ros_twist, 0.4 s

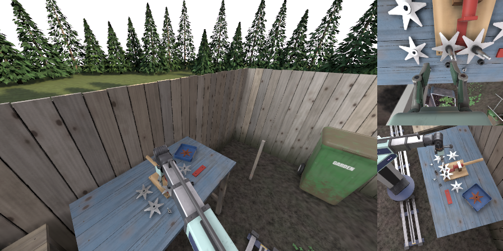R 518 466 153, 0 0 -100, 87 -49 0, 46. Base. Camera 43 192 840, 85 21 -48, 24 -97 0

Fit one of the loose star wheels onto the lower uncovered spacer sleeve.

twist: {linear: {x: -0.160, y: 0.074, z: -0.108}, angular: {x: 0.00, y: 0.00, z: 0.00}}
gripper: {position: 0.046}
cmd_vel: {linear: {x: 0.000, y: 0.000}, angular: {z: 0.000}}
